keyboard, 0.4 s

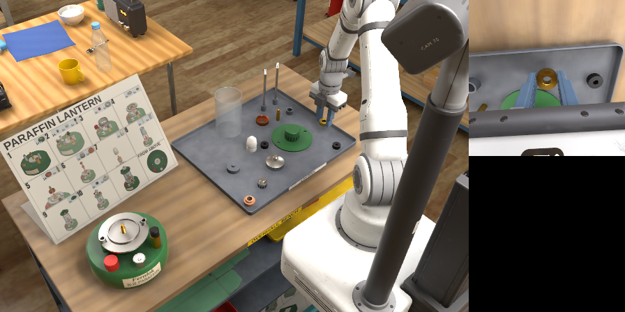R 288 1025 1235, 0 100 -1, 66 -1 -75, 28. Base. Camera 1074, 0 69 72, 100 0 0

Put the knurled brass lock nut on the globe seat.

> a43 r25 s39 q12 x28
